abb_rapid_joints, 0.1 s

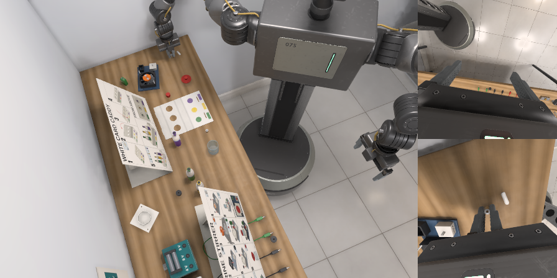R joints 86 140 -139 96 -39 -2 8, -123 -641 26, -1 0 -100, -59 81 0, 12. L joints 132 37 -124 134 -63 19 125, 399 259 327, 0 0 -100, 83 55 0, 110. Torso joints 855. Base. Camera 872 -99 1338, -39 -16 -91, -25 97 -6
T_ROB_R: MoveAbsJ [86.2,139.6,-138.9,96.1,-38.9,-2.3,8.1], vmax, fine, tool0;
T_ROB_R: g_MoveTo 12.0;
T_ROB_L: MoveAbsJ [132.0,37.1,-124.1,134.4,-63.0,18.9,125.2], vmax, fine, tool0;
T_ROB_L: g_MoveTo 110.0;
Set_torso [854.5];
Set_base [0.0,0.0,0.0];

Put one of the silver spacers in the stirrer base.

T_ROB_R: MoveAbsJ [83.9,137.6,-132.9,100.7,-43.2,-3.5,13.6], vmax, fine, tool0;
T_ROB_R: g_MoveTo 0.0;
T_ROB_L: MoveAbsJ [131.8,36.9,-124.2,134.2,-63.0,18.8,125.2], vmax, fine, tool0;
